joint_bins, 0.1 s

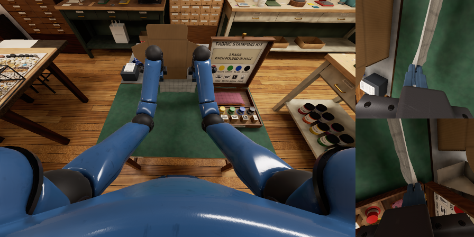R joints -11 46 82 -4 -107 -81, 712 -103 989, 37 0 -93, 93 0 37, 3. L joints -11 46 82 -4 -107 -80, 712 109 989, 37 -1 -93, -93 -1 -37, 2. Torso joints 587. Base. Head 0 58. Camera 99 4 1498, 53 0 -85, 0 -100 0

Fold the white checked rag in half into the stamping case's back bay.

128 128 127 128 128 128 2 128 128 127 128 128 128 0 128 129 108 128 128 128
